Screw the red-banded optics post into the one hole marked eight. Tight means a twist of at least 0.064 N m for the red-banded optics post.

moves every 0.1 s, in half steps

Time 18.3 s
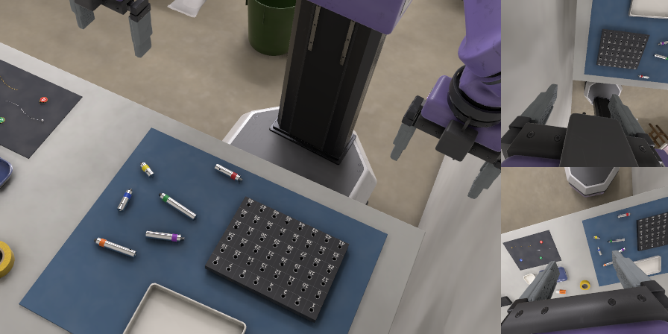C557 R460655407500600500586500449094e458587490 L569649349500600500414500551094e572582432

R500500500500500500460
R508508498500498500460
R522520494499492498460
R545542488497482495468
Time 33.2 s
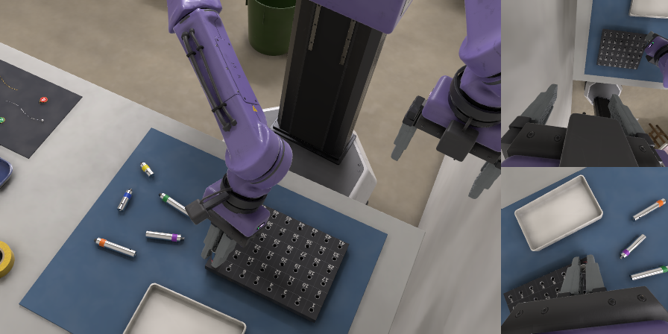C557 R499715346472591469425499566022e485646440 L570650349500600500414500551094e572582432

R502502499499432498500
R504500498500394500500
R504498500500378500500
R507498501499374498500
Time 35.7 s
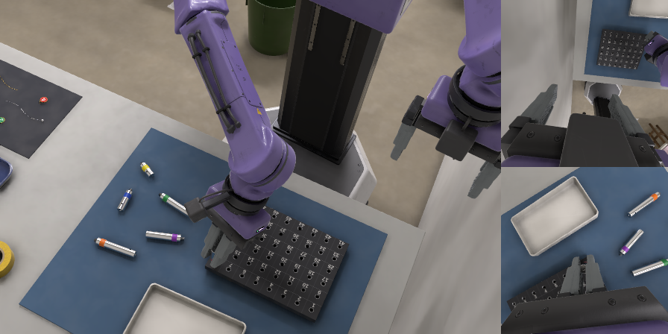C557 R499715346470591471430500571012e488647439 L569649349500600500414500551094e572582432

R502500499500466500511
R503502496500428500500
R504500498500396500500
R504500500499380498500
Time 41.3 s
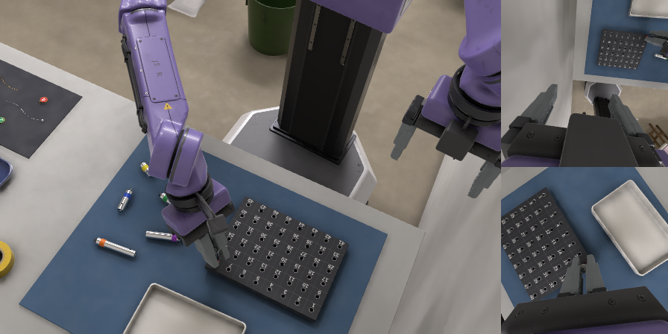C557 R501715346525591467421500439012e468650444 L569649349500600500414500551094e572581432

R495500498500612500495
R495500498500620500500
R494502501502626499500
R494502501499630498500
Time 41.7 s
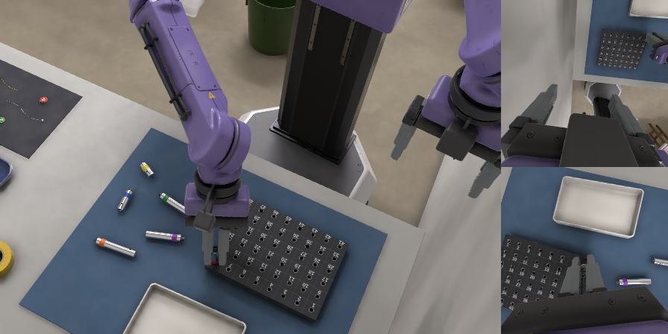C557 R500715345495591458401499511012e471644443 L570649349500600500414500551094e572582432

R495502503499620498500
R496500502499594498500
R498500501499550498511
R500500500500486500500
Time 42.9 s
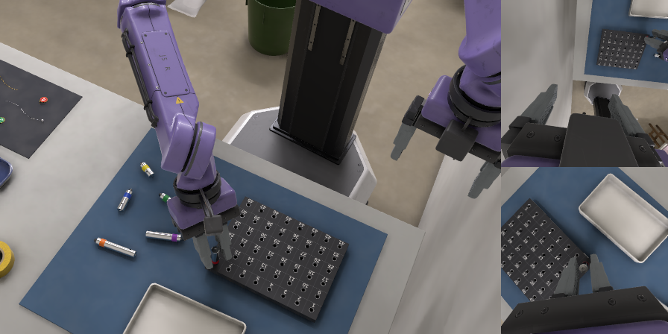C557 R500715346523591465417500444023e467650445 L569649349500600500414500551094e572581432

R504500503499428498485
R503500501499480498500
R499500498500538500500
R496500497500582500500
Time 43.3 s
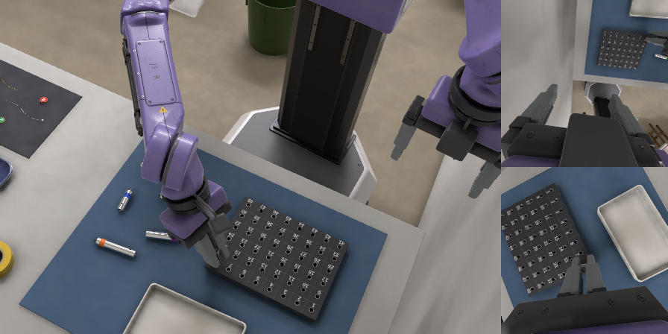C557 R501715346530591470429500429012e470651444 L570649349500600500414500551094e572581432

R496500497500604500500
R495500498500614500495
R495500498502620499500
R494502501501626497500
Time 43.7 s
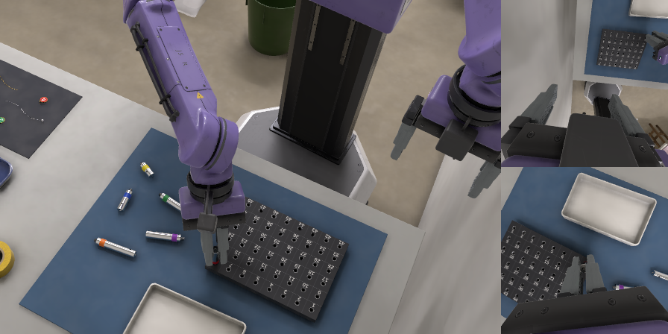C557 R500715346503591458400499492012e468645444 L570649349500600500414500551094e572582432

R494502501499630498500
R495502503500618500500
R496500502500590500500
R498500501499558498500
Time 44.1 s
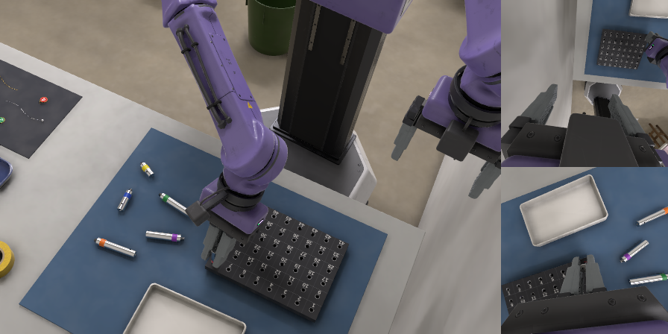C557 R499715346473591467421499562012e484644440 L570649349500600500414500551094e572582432

R500500500499530498500
R500500500
hold
hold
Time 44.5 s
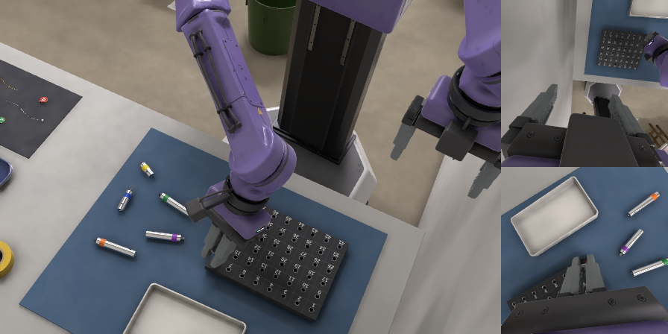C557 R499715346470591471430500572012e489646439 L569649349500600500414500551094e572582432

R501500497500464500511
R501502497500428500500
R504502498500396500500
R504500500501380497500
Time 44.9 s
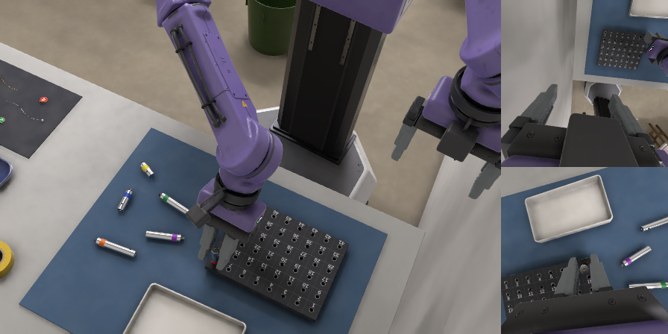C557 R499716345482591462409499541023e478643441 L570649349500600500414500551094e572581432

R506498499499376498500
R506498499499378498500
R507500501499384498500
R505500502501388497500
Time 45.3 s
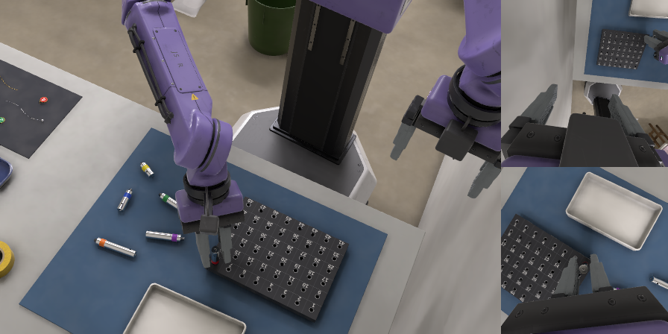C557 R500715345514591461406499465023e467647445 L569649349500600500414500551094e572581432

R506500504499400498500
R506500504498420496500
R503498501499460498486
R500500500500520500500
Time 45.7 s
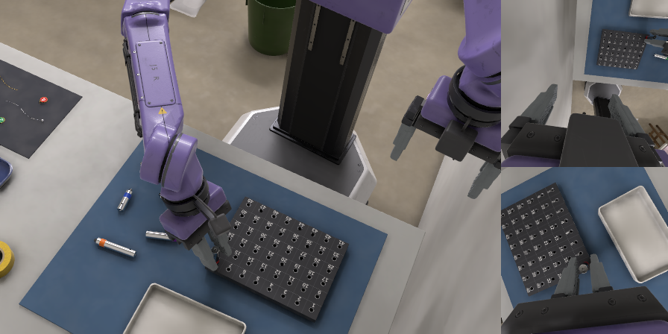C557 R501715346533591473436500423023e472652443 L569649349500600500414500551094e572581432

R497500499500570500500
R495500498500600500495
R495500498500610500500
R494500501500618500500
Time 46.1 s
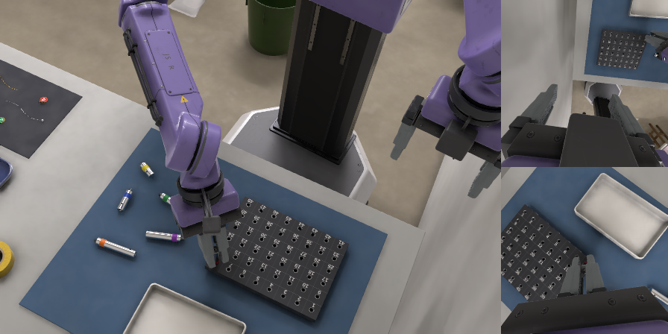C557 R500715345513591460405500468012e467647445 L569649349500600500414500551094e572581432

R494500501500624500500
R495502503502628499500
R495500503500624500500
R497500504500598500500
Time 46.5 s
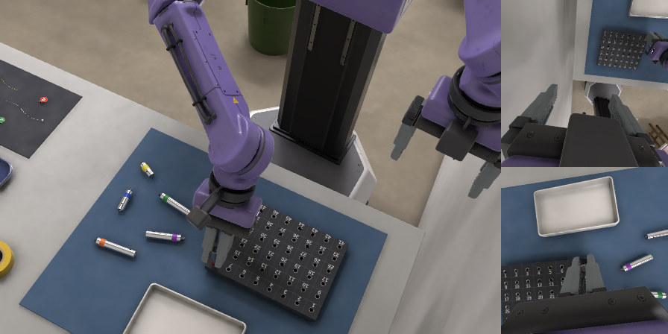C557 R499715345480591463411499546012e479643441 L570649349500600500414500551094e572582432

R499500503499560498511
R501500502499498498500
R502500499500442500500
R504500498500400500500
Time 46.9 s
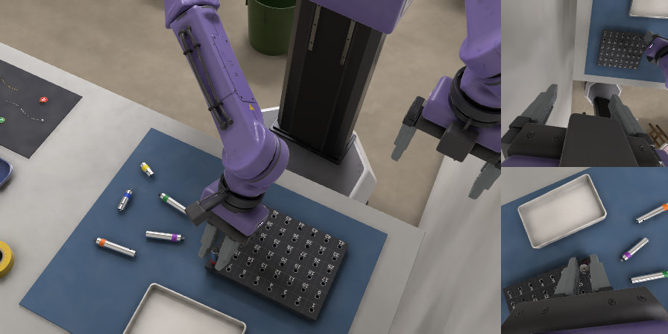C557 R499715346475591467420500560023e482644440 L570650349500600500414500551094e572581432

R504500498499380498500
R506498499499376498500
R506498499499378498500
R507498501499384498500
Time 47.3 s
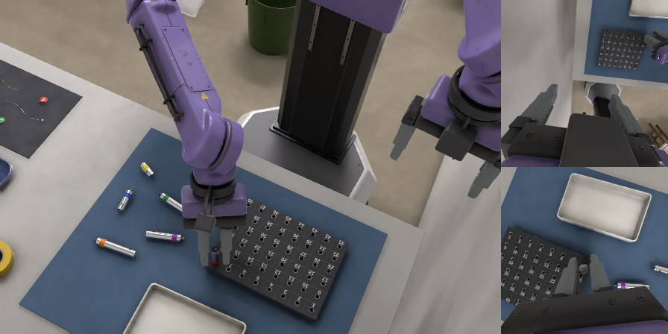C557 R500715346507591459402500481023e468646444 L569649349500600500414500551094e572581432

R505500502499388498500
R504500503499402498500
R504500503499422498500
R503498501499468498486
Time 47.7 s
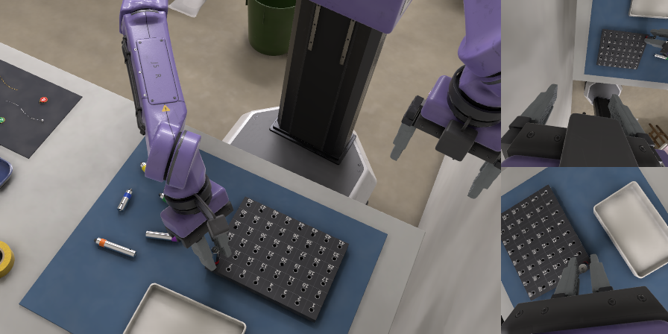C557 R501715346531591472433500426023e471652443 L569649349500600500414500551094e572581432

R500500500499526498500
R496500497500574500500
R495500498500600500495
R495500498500612500500
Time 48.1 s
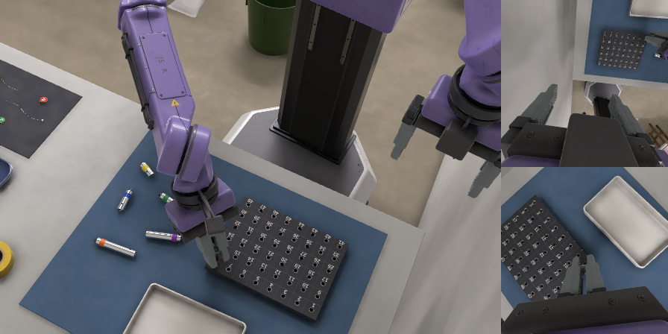C557 R501715345520591463412500452012e467649445 L569649349500600500414500551094e572581432

R494500501500620500500
R494500501502624499500
R495500503502628499500
R495500503500622500500
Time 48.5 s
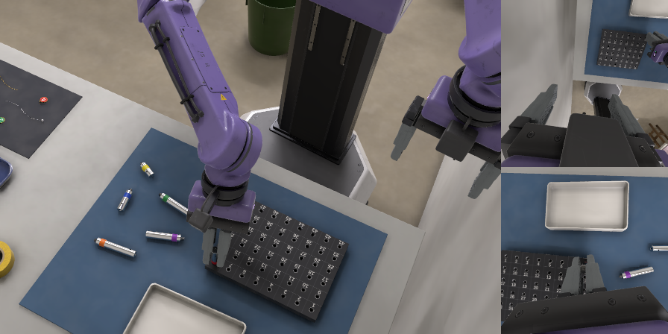C557 R499715345488591460404500529012e475643442 L570649349500600500414500551094e572582432

R497500504500596500500
R499500503497554499511
R500500500500492500500
R502500499500436500500
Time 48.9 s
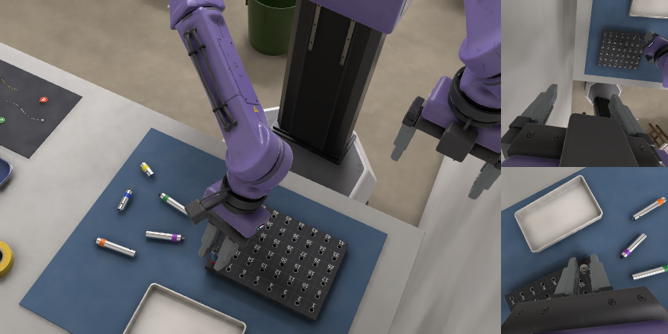C557 R499715346473591468423500564023e485644440 L570650349500600500414500551094e572582432

R504500498500396500500
R506498499499380498500
R506498499499378498500
R506498499499380498500
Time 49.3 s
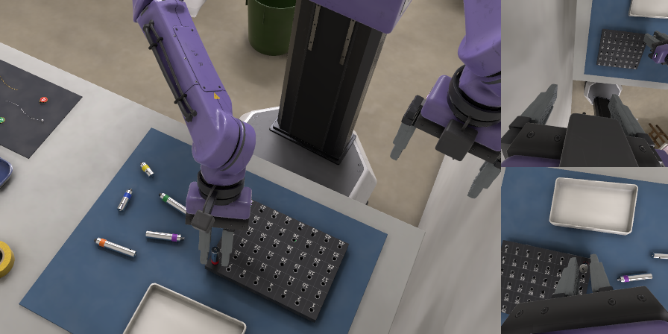C557 R500715345500591458400499499023e470644444 L569649349500600500414500551094e572581432

R505500502499384498500
R504500503499388498500
R504500503499404498500
R505500502499424498486
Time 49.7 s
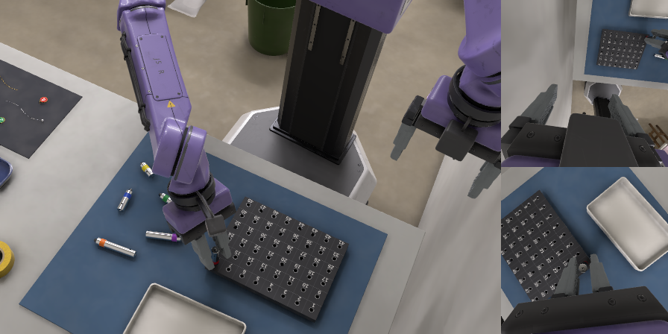C557 R501715346528591469425500434023e469651444 L569649349500600500414500551094e572581432

R503500501499472498500
R500500500500532500500
R496500497500580500495
R496500495500602500500
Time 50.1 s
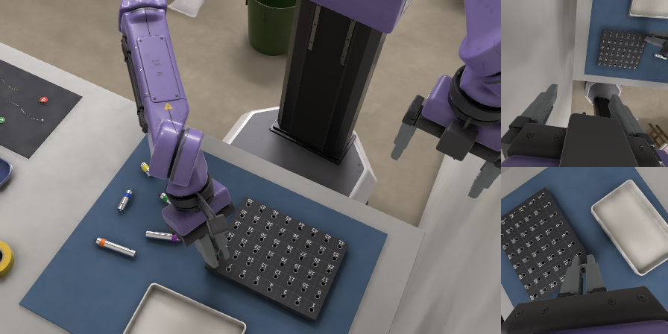C557 R501715346525591466420500440012e468650444 L569649349500600500414500551094e572581432

R495500498500612500500
R495500498500620500500
R494500501500624500500
R494500501499628498500
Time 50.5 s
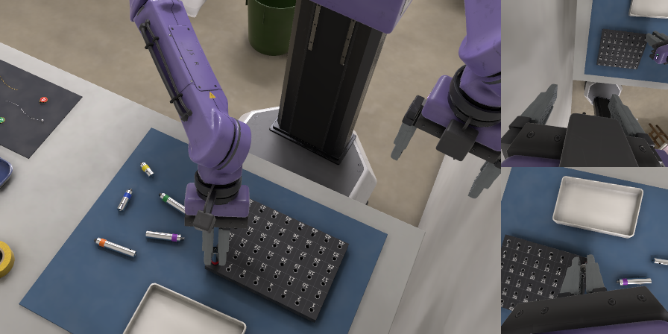C557 R500715345495591458401499511012e471643443 L570649349500600500414500551094e572581432

R495500503499618498500
R496500502499594498500
R498500501499550498511
R502500499499488498500
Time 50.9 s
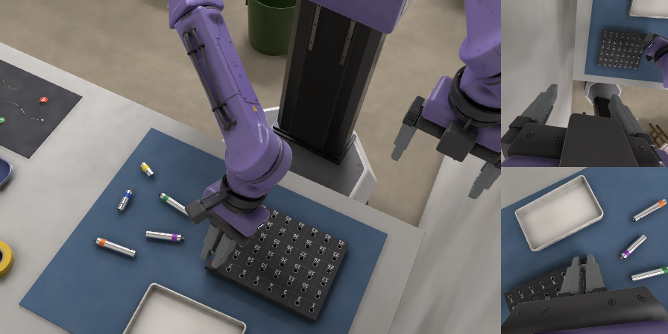C557 R499715346472591469425500566014e486644439 L570650349500600500414500551094e572582432

R504500498499432498500
R504500498500394500500
R504498500500378500500
R506498499501376497500
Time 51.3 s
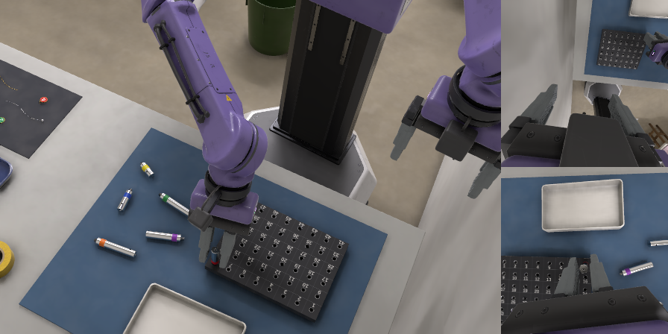C557 R499715346492591459401499516023e472643443 L569649349500600500414500551094e572581432

R506498499501380497500
R506500499499386498500
R505500502499390498500
R504500505498406496500
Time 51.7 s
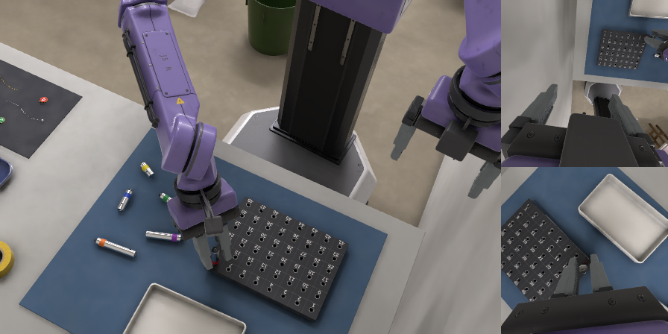C557 R500715346522591465417499444023e468649444 L569649349500600500414500551094e572581432

R504500505498426496485
R503500501499478498500
R499500498500538500500
R498500496501582502500
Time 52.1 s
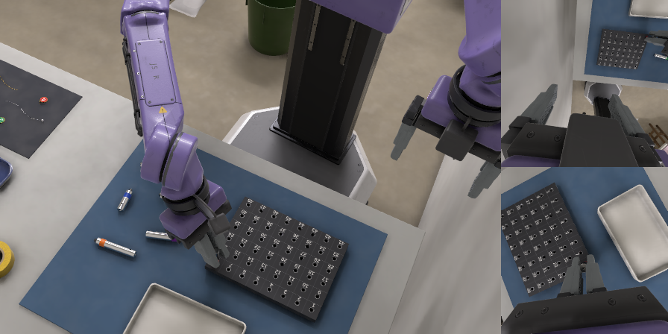C557 R501715346530591470429500429012e470651444 L569649349500600500414500551094e572581432

R496500495500600500500
R496500497500608500495
R495500498500618500500
R495500498500624500500e559466481
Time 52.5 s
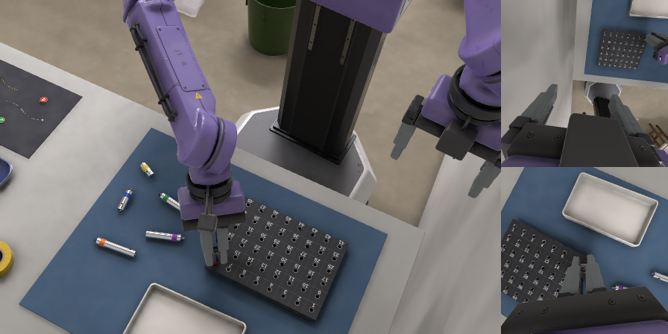C557 R500715346503591458400499490012e468644444 L570649349500600500414500551094e572581432

R494500501500628500500
R494500501500618500500
R496500502499594498500
R498500501499562498500
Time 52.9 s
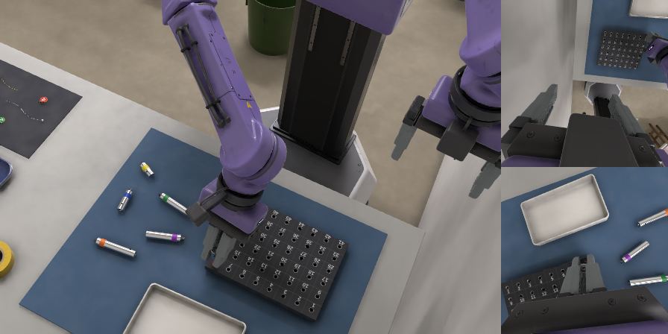C557 R499715346474591467420499561012e484643440 L570649349500600500414500551094e572582432

R500500500499532498500
hold
hold
R500500500
R500500500500500500500
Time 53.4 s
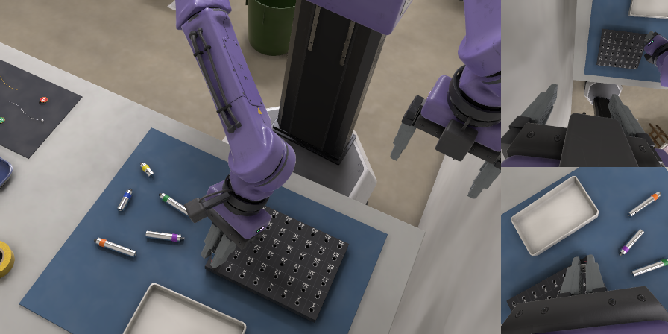C557 R499715346470591471430500571012e489645439 L569649349500600500414500551094e572582432

R499500498500488500511
R501500497500456500500
R503500496500420500500
R504500498499392498500
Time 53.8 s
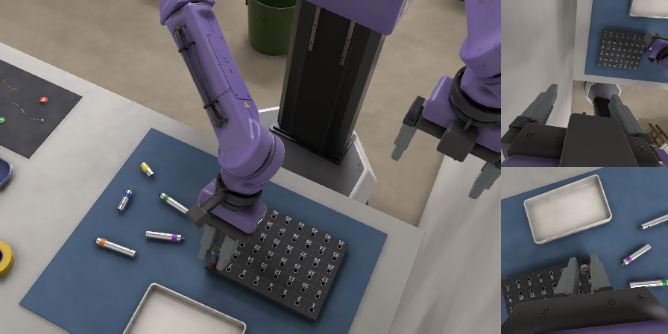C557 R499715345481591463410499544023e482643440 L570650349500600500414500551094e572582432

R504500500499380498500
R504498500499378498500
R507498501499380498500
R505500502499384498500
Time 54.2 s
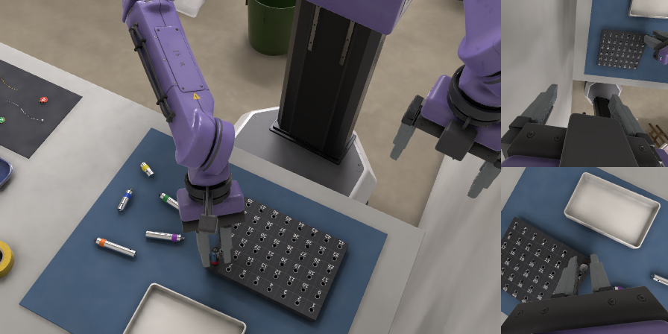C557 R500715346513591461405500468023e468645444 L569649349500600500414500551094e572582432

R505502502499390498500
R504502503499406498500
R504500503499428498486
R501500502500478500500
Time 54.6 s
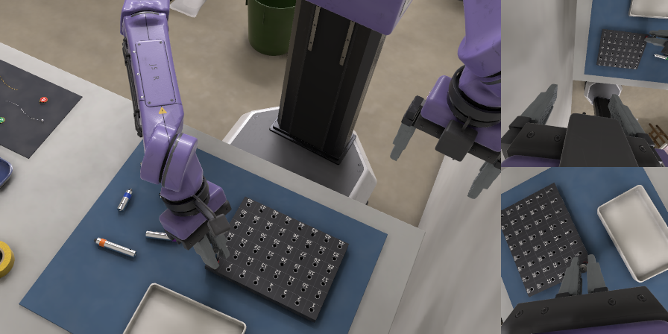C557 R501715346533591473436500423012e472652443 L569649349500600500414500551094e572582432

R499500498500536500500
R496500497500580500495
R496500495500600500500
R495500498500608500500
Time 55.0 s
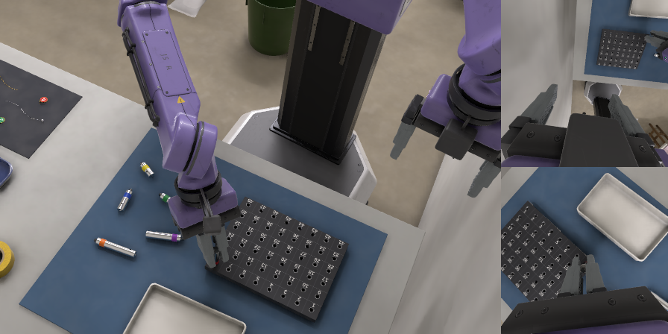C557 R500715346516591461407500463012e467648445 L569649349500600500414500551094e572582432

R495500498500616500500
R494500501500622500500e559460479
R494500501500624500500
R495500503500612500500
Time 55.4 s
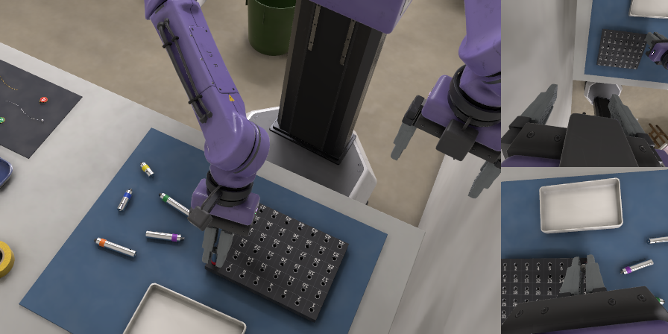C557 R499715346483591461408499539012e476641442 L570649349500600500414500551094e572582432

R496500502499588498500
R498500501499542498511
R502500499499482498500
R504500498500430500500
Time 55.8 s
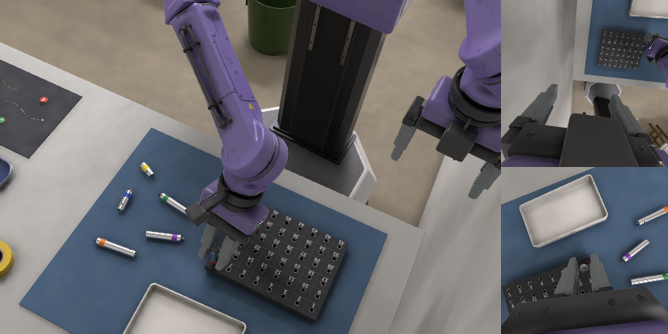C557 R499715346477591464415500553023e484642440 L570649349500600500414500551094e572582432

R504500498500396500500
R506498499499382498500
R506498499501378497500
R506498499499380498500
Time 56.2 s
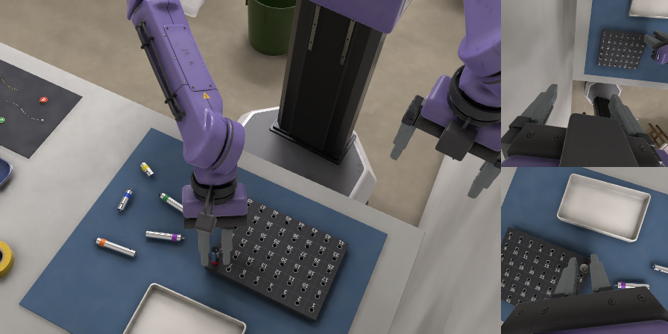C557 R500715345507591459402499482023e469643444 L569649349500600500414500551094e572582432

R504500500499384498500
R504500503499392498500
R504500505499412498500
R504500503499440498486
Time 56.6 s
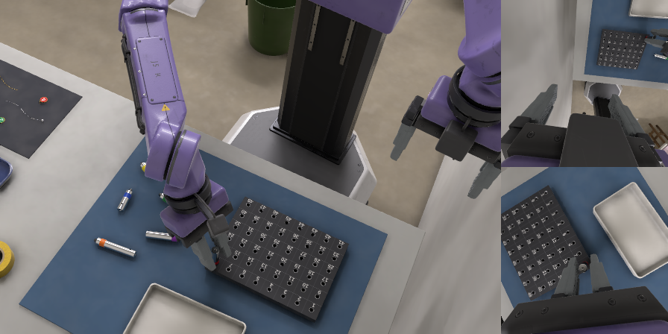C557 R501715346531591472432500426022e470650444 L569649349500600500414500551094e572582432

R503502501499496498500
R498500496500550500500
R496500495500588500495
R496500497500604500500
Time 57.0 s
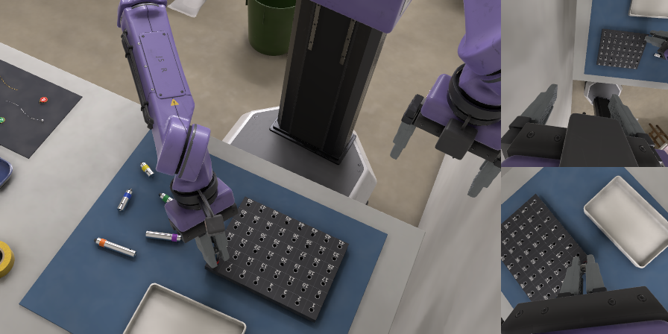C557 R501715346520591463413500452012e468649444 L569649350500600500414500551094e572582432

R495500498500612500500
R495500498502618499500
R494500501502622499500
R494500501500624500500
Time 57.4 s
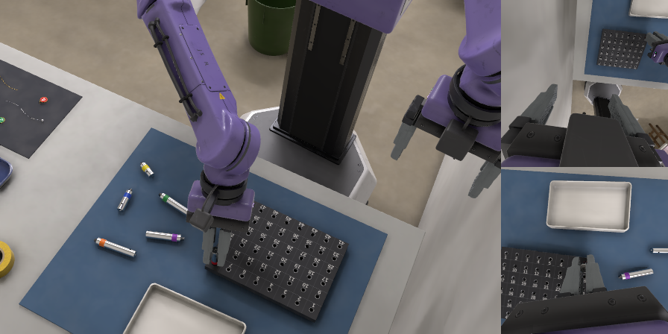C557 R500715345489591460403500525012e473642443 L570649349500600500414500551094e572582432

R496500502500606500500
R498500501499578498511
R500500500499522498500
R502500499499464498500
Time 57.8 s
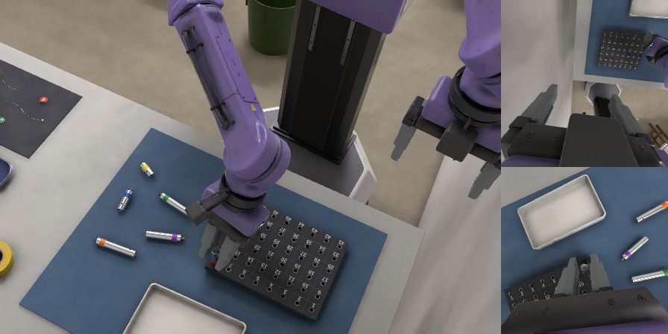C557 R499715345475591466419500559023e485643440 L570650349500600500414500551094e572582432

R502500499500416500500
R504500500500390500500
R504498500499380498500
R506498499499380498500
